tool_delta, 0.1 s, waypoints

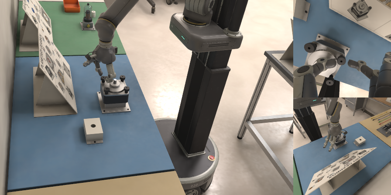R -95 925 1374, 0 100 0, -61 0 79, 30, tips 0 -28 158, 30 124 158, 0 26 160, -30 122 159. Base. Camera 1044, 7 59 80, 99 -12 0

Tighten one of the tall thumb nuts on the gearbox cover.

R500500500501500504490t500505500i500502499m500493500r500502498 B500500500
